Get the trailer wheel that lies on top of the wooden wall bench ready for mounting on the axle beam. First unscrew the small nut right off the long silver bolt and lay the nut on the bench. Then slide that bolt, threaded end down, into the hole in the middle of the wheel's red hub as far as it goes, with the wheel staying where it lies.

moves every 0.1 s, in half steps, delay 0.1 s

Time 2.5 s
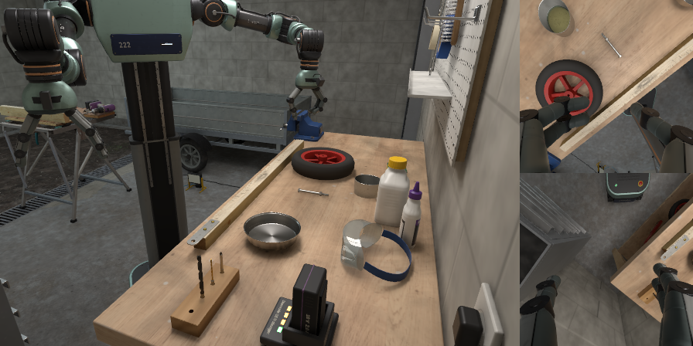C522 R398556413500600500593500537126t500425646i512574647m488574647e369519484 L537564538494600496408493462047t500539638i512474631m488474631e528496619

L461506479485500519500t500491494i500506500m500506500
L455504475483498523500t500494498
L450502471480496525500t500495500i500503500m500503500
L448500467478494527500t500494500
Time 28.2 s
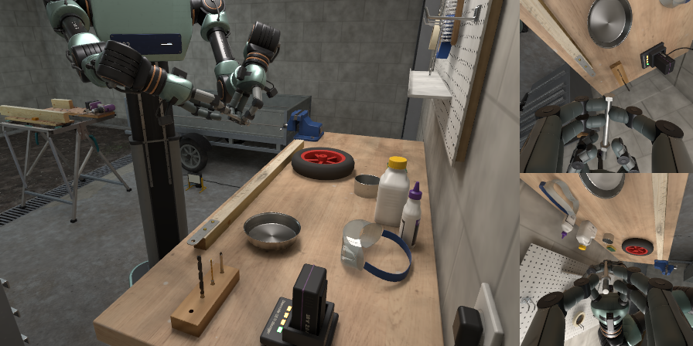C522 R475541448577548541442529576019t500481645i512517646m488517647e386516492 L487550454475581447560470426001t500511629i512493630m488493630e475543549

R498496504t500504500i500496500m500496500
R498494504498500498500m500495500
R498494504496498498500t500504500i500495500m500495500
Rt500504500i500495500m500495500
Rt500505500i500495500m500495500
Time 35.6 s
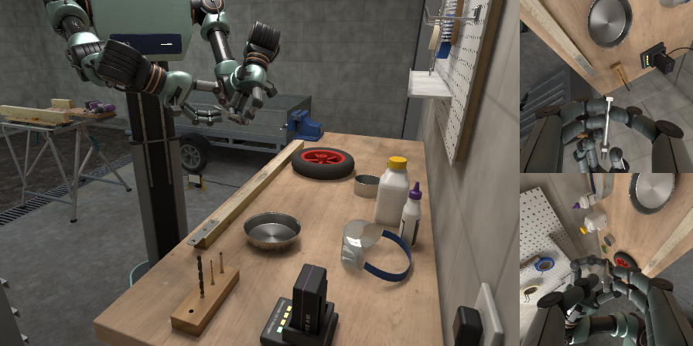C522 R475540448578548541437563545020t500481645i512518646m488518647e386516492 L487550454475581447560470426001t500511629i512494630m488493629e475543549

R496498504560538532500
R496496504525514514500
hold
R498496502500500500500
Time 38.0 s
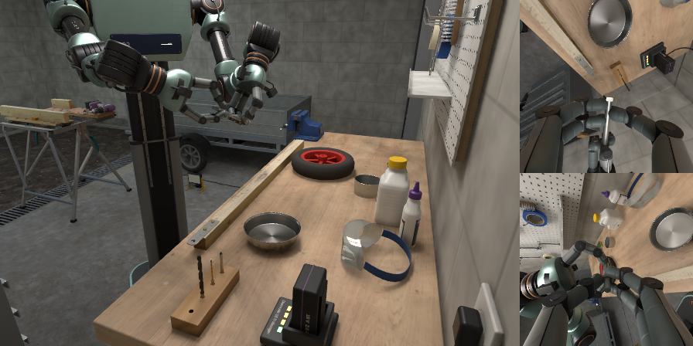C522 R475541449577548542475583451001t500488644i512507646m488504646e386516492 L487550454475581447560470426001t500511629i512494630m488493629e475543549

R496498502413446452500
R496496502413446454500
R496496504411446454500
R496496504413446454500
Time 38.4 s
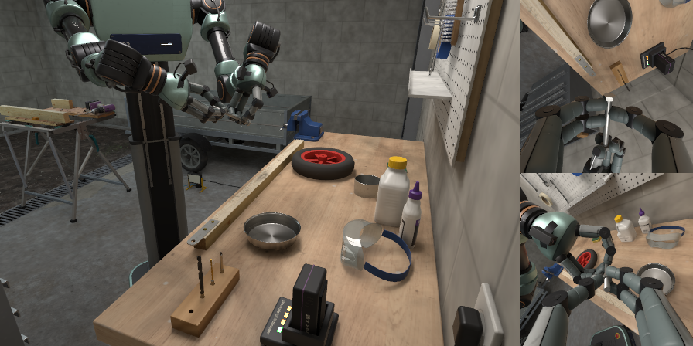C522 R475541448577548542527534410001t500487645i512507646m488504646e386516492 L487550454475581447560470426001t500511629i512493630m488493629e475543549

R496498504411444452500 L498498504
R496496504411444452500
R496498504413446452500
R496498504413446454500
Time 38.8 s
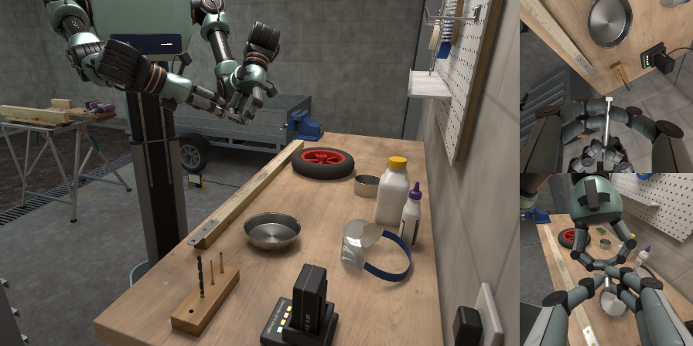C522 R475541449577548541561462431001t500487645i512507646m488504646e386516492 L487550454475581447560470426001t500511629i512493630m488493629e475543549

R496496502411444454500
R498496504411444454500
R496496504411444452500
R496498504413446452500
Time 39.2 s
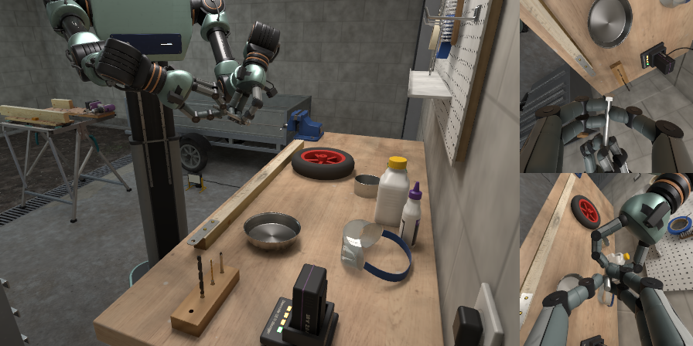C522 R475541448577549541554416499001t500487645i512507646m488504646e386516492 L487550454475581447560470426001t500511629i512493630m488493629e475543549

R496498504413446452500
R496496504415446454500
R496496504413446454500
R496498504413446454500
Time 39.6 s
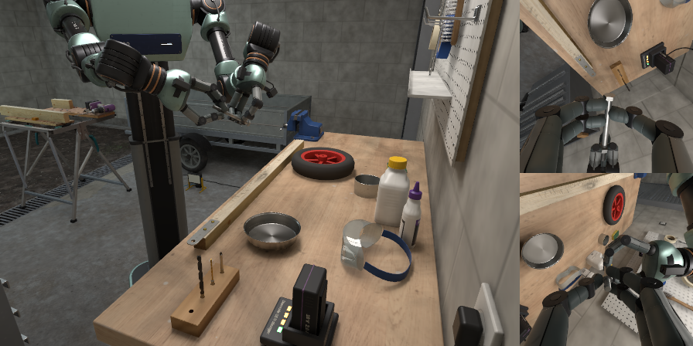C522 R475540448577548541509427568001t500487645i512507646m488504646e386516492 L487550455475581447560470426001t500511629i512494630m488493629e475543549

R496498504411446454500
R496496504411446452500
R496498504428456461500
R496498502465478482500
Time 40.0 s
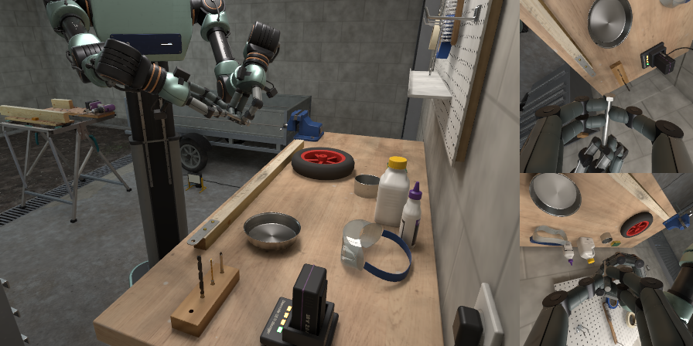C522 R475540449578548541460487591001t500487645i512507646m488504646e386517492 L487550455475581447560470426001t500511629i512494630m488493630e475543549

hold
hold
Rt500507498i500494498
Rt500503499i500498499m500498499
R496498504502502502500t500499500i500501500m500501500 Lt500485489m500512493
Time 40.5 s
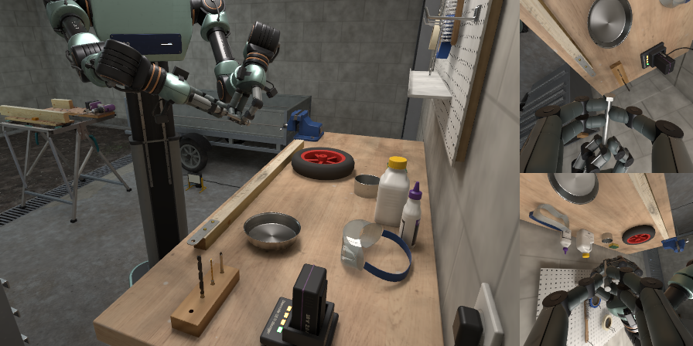C522 R475541448577548541454498589001t500487645i512507646m488504646e386516492 L487550454475581447560470426001t500511629i512494630m488493630e475543549

R496498504504504502500t500498500i500502500m500502500
R498496504508506505500t500497500i500503500m500503500
R498496504517510509500t500496500i500504500m500504500
R498498504545528523500t500494500i500508500m500513500
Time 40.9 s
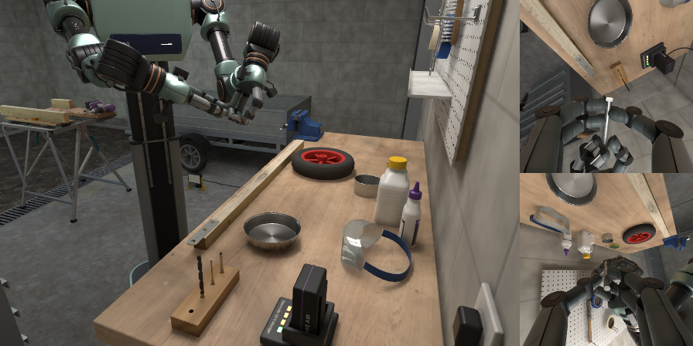C522 R475541448577548541458492590007t500484645i512510646m488506646e386516492 L487550454475581447560470426001t500511629i512493630m488493630e475543549

R496498504572546537500t500497500
R496498504583552543500t500499500m500508500
R498498504587552546500t500501500
R498496504589554546500
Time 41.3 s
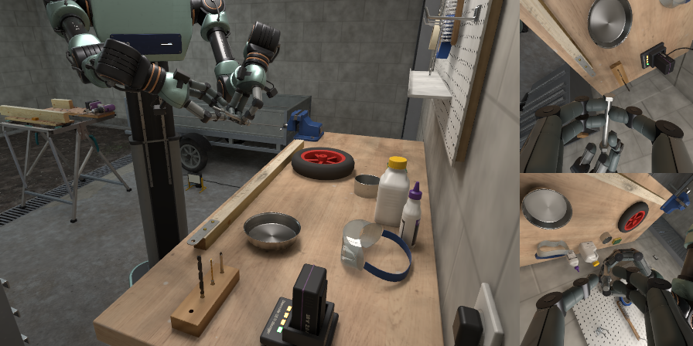C522 R475541448577548541497438579019t500480645i512517646m488517646e386516492 L487550454475581447560470426001t500511629i512493630m488493630e475543549

R496496504587554546500
R496498504587554546500
R498498504587554548500
R498496504587554546500
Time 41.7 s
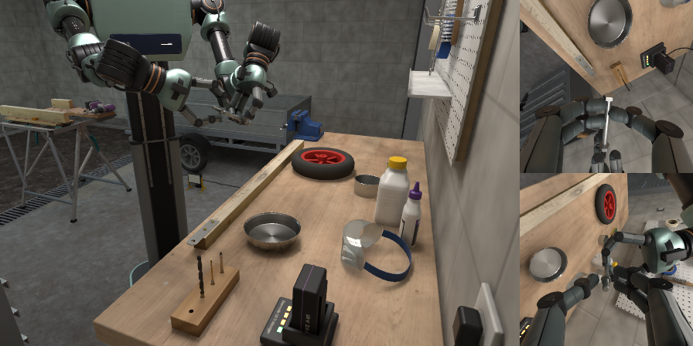C522 R475541448577548541546413516019t500481645i512517646m488517646e386516492 L487550454475581447560470426001t500511629i512493630m488493630e475543549

R498496504585554546500
R496498504587554546500
R496498504587554546500
R496498504587554546500
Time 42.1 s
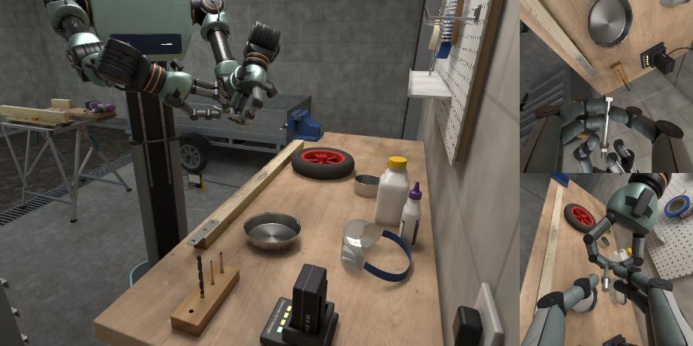C522 R475541448577548541563447444019t500481645i512517646m488517646e386516492 L487550454475581447560470426001t500511629i512493630m488493630e475543549

R498496504587554546500
R498496504587554546500
R498498504585554546500
R496498504587554546500
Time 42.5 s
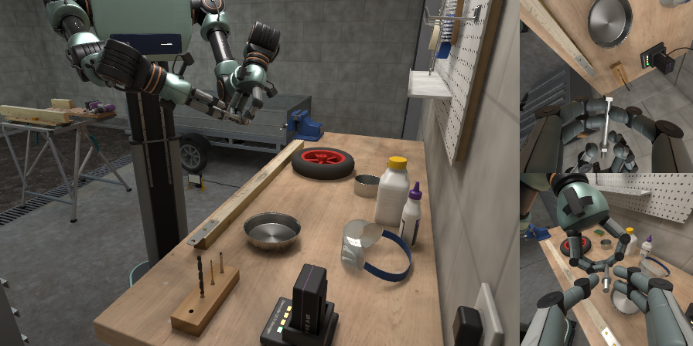C522 R475541448577548542538518409019t500481645i512517646m488517646e386516492 L487550454475581447560470426001t500511629i512493630m488493630e475543549

R496498504587554546500
R496496502587554546500
R498496504585554546500
R498498504587554548500
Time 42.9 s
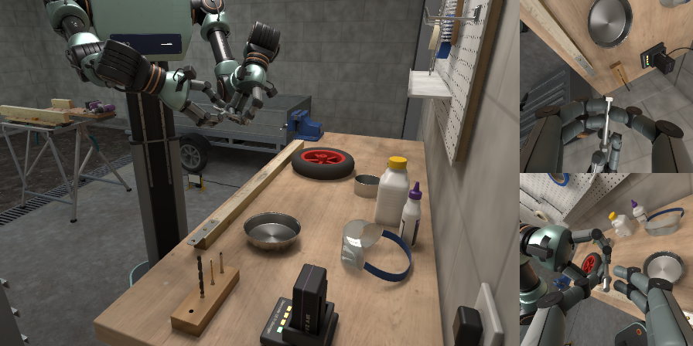C522 R475540448577548542487576437019t500481645i512517646m488517646e386516492 L487550454475581447560470426001t500511629i512493630m488493630e475543549

R498498504589554546500
R496496504587554546500
R496498504587556548500
R498498504585554546500
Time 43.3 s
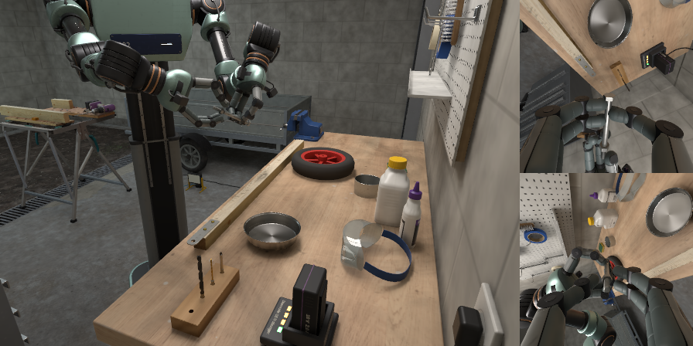C522 R475541448577548542445583508019t500481645i512517646m488517646e386516492 L487550454475581447560470426001t500511629i512493630m488493630e475543549

R498498504587554546500
R498496504587554546500
R496496504560538532500
R496498504525516514500
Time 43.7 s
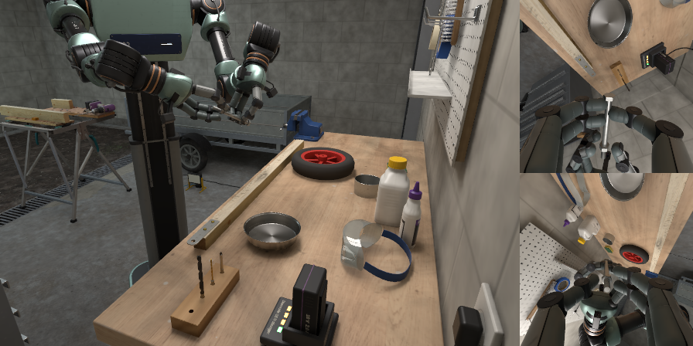C522 R475541448578548541440536572019t500481645i512517646m488517646e386517492 L487550454475581447560470426001t500511629i512493630m488493630e475543549

hold
R498498504500500500500
Rt500501500m500499500
Rt500504500i500496500m500496500
Rt500504500
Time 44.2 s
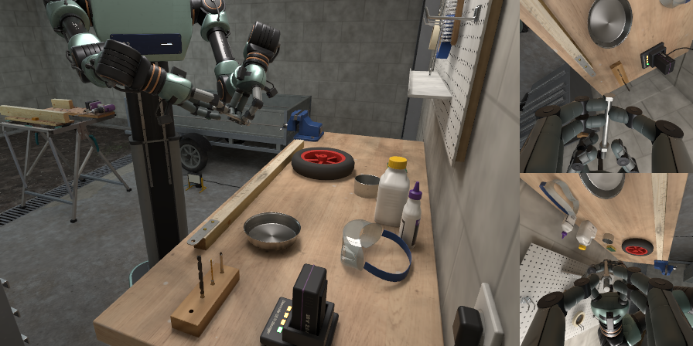C522 R475541448578548541442530576017t500482645i512517646m488516646e386516492 L487550454475581447560470426001t500511629i512493630m488493630e475543549

R496496504498498498500t500504500m500496500
R496496504496498498500t500504500i500496500m500496500
R496498504t500505500i500496500m500496500
R498498504498498500500t500499500m500496500
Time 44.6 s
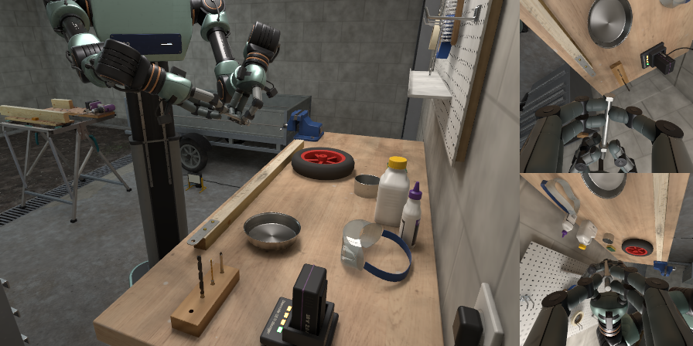C522 R475541448578548541441532575008t500487646i512512646m488512646e386517492 L487550454475581447560470426001t500511629i512494630m488493630e475543549

R498498504498498498500i500496500m500496500
R498498504498498498500i500501500m500496500
R496498504494498498500m500496500
R496496504490494495500m500495500
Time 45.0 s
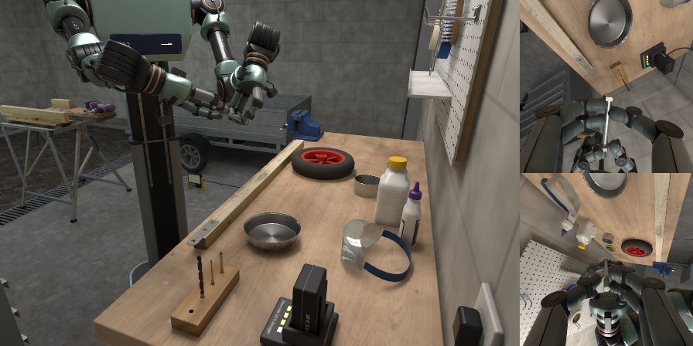C522 R475541448578548541440534573008t500484646i512511646m488508647e386517492 L487550454475581447560470426001t500511629i512493630m488493630e475543549

R498498504467480482500t500504499i500497499m500499499
R498498504434460466500t500506498i500495499m500498499
R496498504417450457500i500495499
R496496504413446454500t500505498i500496499m500498499
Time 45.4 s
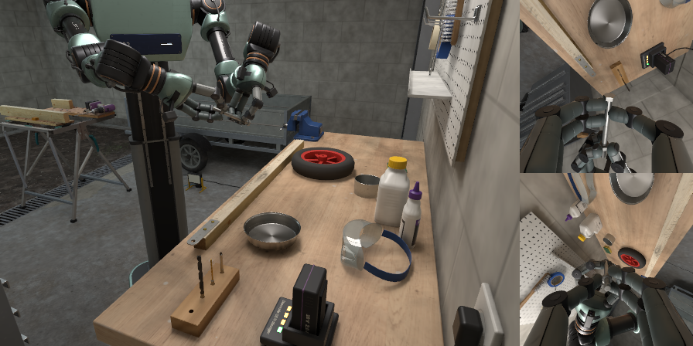C522 R475541449578548541438571534004t500487645i512510646m488506646e386517492 L487550454475581447560470426001t500511629i512493630m488493630e475543549

R496498504413446454500t500506498i500495498m500496498
R496498502415446454500t500507497i500494498m500495497
R496498502413446454500t500508496i500493497m500494497
R496496502413448454500
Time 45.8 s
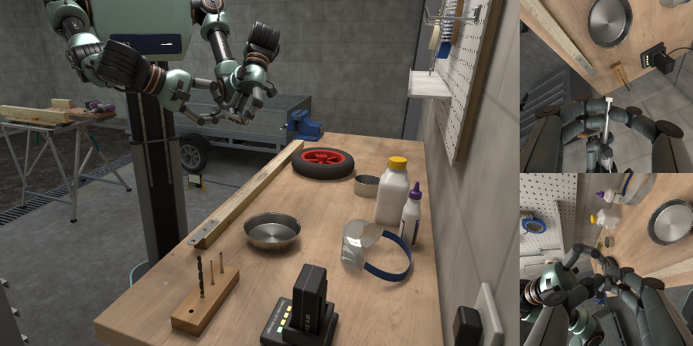C522 R475541448577548541469586459001t500488644i512509646m488505645e386516492 L487550454475581447560470426001t500511629i512493630m488493630e475543549

R498496504411446454500t500508497i500493498
R498496504413446454500
R496496504415446454500
R496498504413446454500
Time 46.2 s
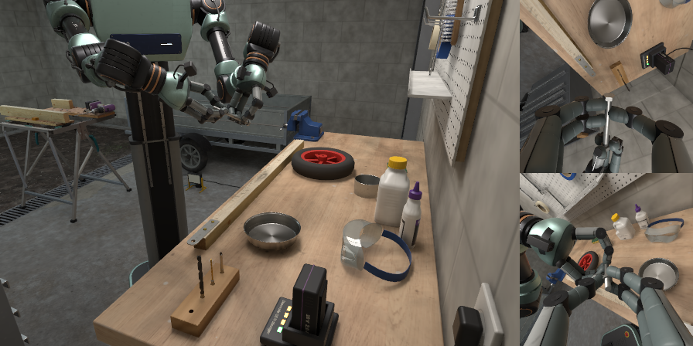C522 R475541449577548541521542412001t500488645i512508646m488505645e386517492 L487550454475581447560470426001t500511629i512493630m488493630e475543549

R496498502413446454500
R496498504413446454500
R496496504413446454500
R496496504411444452500
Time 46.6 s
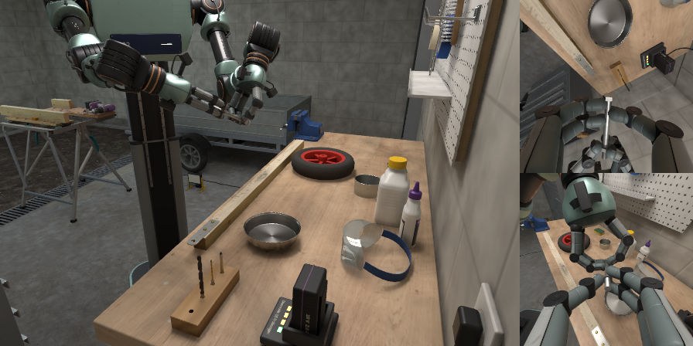C522 R475541448578548541559469425001t500488645i512508646m488505645e386517492 L487550454475581447560470426001t500511629i512493630m488493630e475543549

R496496504413446454500i500492497m500494498
R496498502411446454500
R498498504413446454500
R498498504411444452500
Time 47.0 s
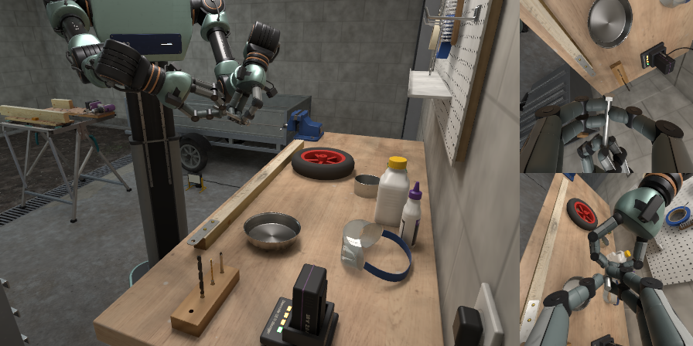C522 R475541448578548541556418490001t500488645i512508646m488505645e386517492 L487550455475581447560470426001t500511629i512493630m488493630e475543549

R496496504413446454500
R496496504413448454500
R496498504413446454500
R496498504413446454500
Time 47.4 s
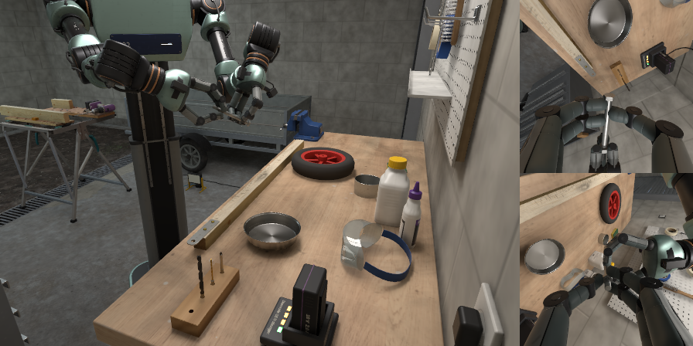C522 R474541448578548541515423562001t500488645i512508646m488505646e386517492 L487550455475581447560470426001t500511629i512493630m488493630e475543549

R496496504413446454500
R498498504411446454500
R498498504413448456500
R496496504430456463500
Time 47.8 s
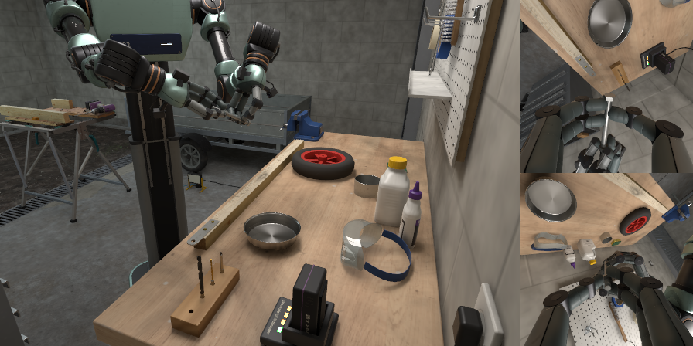C522 R475541448578548541464481591001t500488645i512508646m488504645e386517492 L487550454475581447560470426001t500511628i512493630m488493630e475543549

R496496504465478482500
Lt500486490m500513491
hold
R496498504500500500500
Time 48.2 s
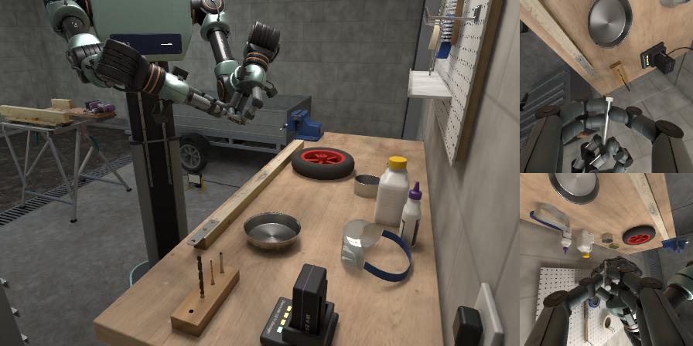C522 R474541448578548541454499589001t500488645i512508646m488504646e386517492 L487550454475581447560470426001t500511629i512493630m488493630e475543549

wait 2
Rt500505498i500496498m500497499
R496498504502502500500t500501500i500499500m500499500
R498498504504502502500t500499500i500501500m500501500
R498498504504502502500t500498500i500503500m500503500
